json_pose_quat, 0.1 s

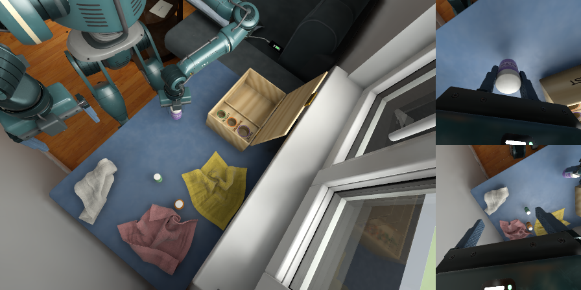R 379 -278 1096, 0 0 -100, 0 100 0, 110. L 354 32 829, 0 1 -100, 44 90 1, 43. Base. Camera 690 -195 1576, -15 33 -93, 64 75 17
{"right": {"position": [0.379, -0.278, 1.096], "rotation": [0.000, 0.001, 1.000, 0.000], "gripper": 0.110}, "left": {"position": [0.354, 0.032, 0.829], "rotation": [0.001, 0.228, 0.974, 0.004], "gripper": 0.043}, "base": [0.000, 0.000, 0.000]}

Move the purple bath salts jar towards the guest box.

{"right": {"position": [0.378, -0.278, 1.096]}, "left": {"position": [0.344, 0.083, 0.829], "rotation": [0.001, 0.207, 0.978, 0.004], "gripper": 0.040}}
